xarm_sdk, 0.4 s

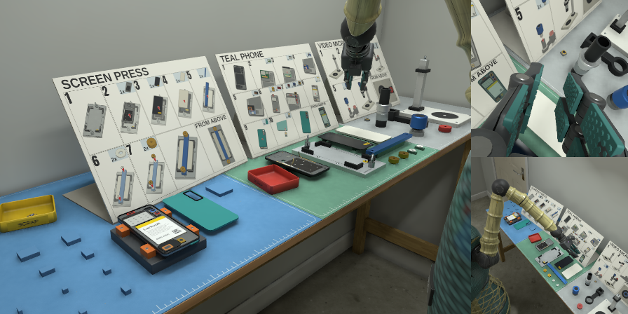R 442 -745 1030, 7 -73 -68, -100 -9 0, 26. Base. Camera 250 504 1262, 40 -84 -37, -90 -43 0
arm.set_servo_cartesian([442.4, -745.2, 1030.2, -179.7, -46.9, -85.1])
arm.set_gripper_position(199)
base.move(0.0, 0.0, 0.0)

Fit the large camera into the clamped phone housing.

arm.set_servo_cartesian([450.8, -791.5, 1006.2, -178.6, -42.3, -98.9])
